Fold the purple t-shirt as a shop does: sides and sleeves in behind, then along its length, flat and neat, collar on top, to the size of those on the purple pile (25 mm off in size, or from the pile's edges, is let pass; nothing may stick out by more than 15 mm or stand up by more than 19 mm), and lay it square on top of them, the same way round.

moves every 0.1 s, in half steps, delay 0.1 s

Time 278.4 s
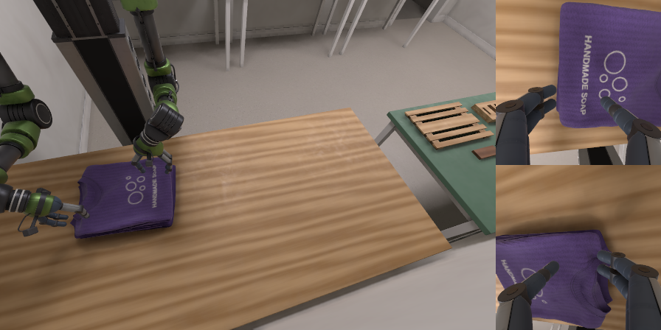C558 R373688312520598502404520481073t500454646i512544647m488544647e324656389 L430683355493598484402490483082t500550646i512451647m488451647e425660443

R494474515491500500500t500475499i500525499m500525499 L515478458491500509500t500517501i500479500m500479500
R493472517491500500500t500483499i500517499m500517499 L513478457492500507500t500512499m500488499
R493472517491500500500 L511478456495500504500
R493470517491500500500 L509480455
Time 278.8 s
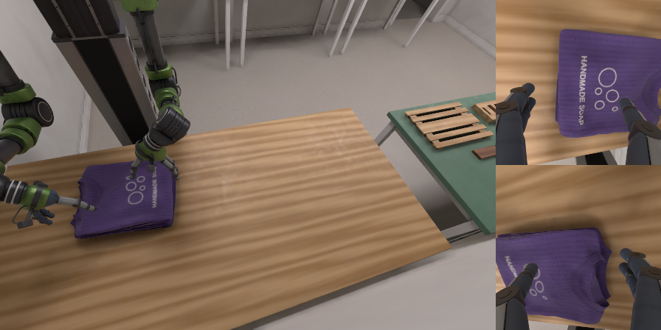C558 R372683314520598497404519480126t500426645i512573647m488573647e323657393 L432679347488597479402485484126t500573646i512426647m488427647e428659435

R493472517491500500500 L508480454
R492472514491500500500 L505480455502500501500
R493472512491500500500 L503482454501500503500
R493472512493500501500 L503482454
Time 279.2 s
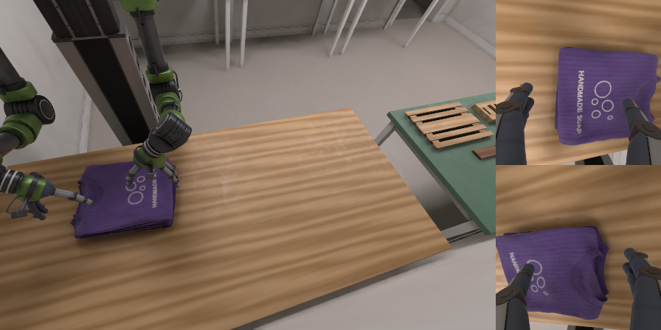C558 R371678317521597491404518479126t500425645i512574646m488574646e322658396 L434676338487597480403484484126t500575645i512426647m488426646e431657426

R496476511493500501500 L501486462
R497480510 L501488470500500500500
R499488506496500500500 L500494484
R498494503
